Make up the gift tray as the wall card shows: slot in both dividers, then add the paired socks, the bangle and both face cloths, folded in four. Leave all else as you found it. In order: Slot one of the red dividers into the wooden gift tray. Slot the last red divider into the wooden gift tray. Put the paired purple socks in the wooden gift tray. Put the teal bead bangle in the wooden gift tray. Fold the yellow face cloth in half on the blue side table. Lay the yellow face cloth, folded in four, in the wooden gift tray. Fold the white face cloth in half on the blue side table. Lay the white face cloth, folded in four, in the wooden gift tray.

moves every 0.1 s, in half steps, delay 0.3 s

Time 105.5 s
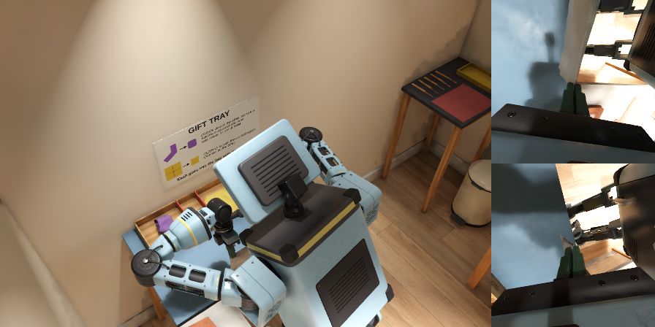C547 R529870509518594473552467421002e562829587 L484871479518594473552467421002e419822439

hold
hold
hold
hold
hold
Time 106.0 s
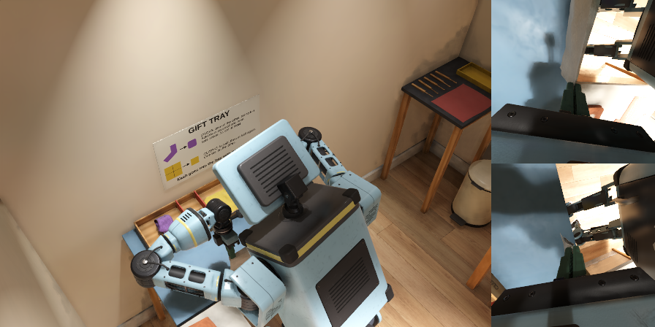C547 R529870509519594473552467421002e561829586 L484871479519595473553467421002e419822438

hold
R494520508502500501500 L494520508502500501500
R489542517503500502500 L489542519503500502500
R477556530505500503500 L480554533505500503500
R468560544507498507500 L471558543507500507500
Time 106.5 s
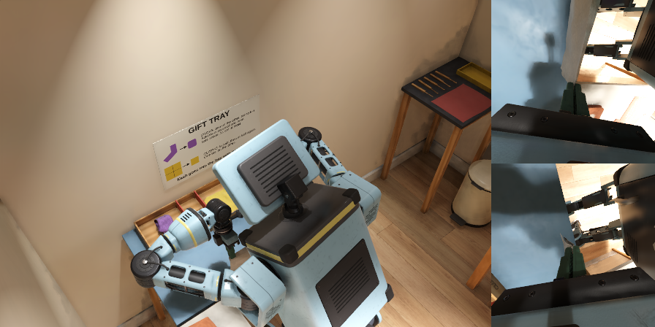C547 R529870509519594473552467421002e561829587 L484871479519595473552467421002e419822438

R463560552509498508500 L464558553509500508500
R460558560512500508500 L460558560512500508500e504520515
R456556562515500510500 L458556563514500507500
R455554564515500510500 L456554565515500510500
R454552565517500511500e508504503 L455552566517500511500
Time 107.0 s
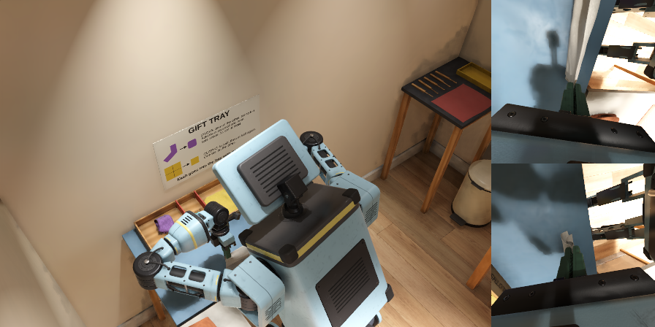C547 R522884518515596478554473420002e565836587 L478884488514597478554474420002e420830441

R455550566515502513500 L455550566517500511500
R459540561514500512500 L459540561515500510500
R463530552513500509517 L463530555513500509518
R470518540510500507500 L472518541512500508500
R479508527508500506522 L480508530508500506520e501496506
